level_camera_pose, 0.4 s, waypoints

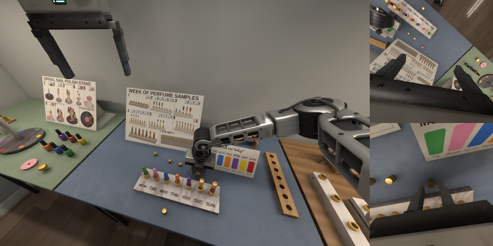R 59 509 275, 0 100 0, 97 0 -23, 32. L -190 86 280, 0 100 0, -99 0 -16, 110. Base. Camera 548, 0 64 77, 100 0 0
R515627319500600500597500477032 L452521320500600500401500484110 B500500500

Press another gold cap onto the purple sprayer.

R515632319500600500597500477032 L452522320
